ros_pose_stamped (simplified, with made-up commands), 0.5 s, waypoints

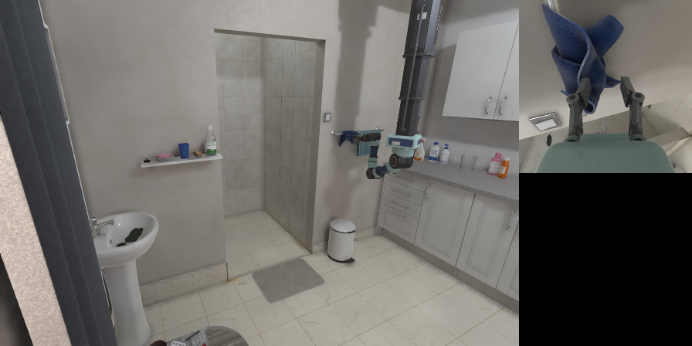R 310 485 1222, 36 89 -27, -10 -25 -96, 50. Base. Camera -1948 -465 1630, 69 66 -30, 69 -73 0
pose: {position: {x: 0.3101, y: 0.4846, z: 1.2216}, orientation: {x: -0.783, y: 0.150, z: -0.113, w: 0.593}}
gripper: {position: 0.0505}
base: {forward: 0.0000, left: 0.0000, turn_left: 0.000}

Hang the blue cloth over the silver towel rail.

pose: {position: {x: 0.2844, y: 0.4177, z: 1.2122}, orientation: {x: -0.776, y: 0.150, z: -0.115, w: 0.602}}
gripper: {position: 0.0957}
base: {forward: -0.0001, left: 0.0001, turn_left: 0.000}
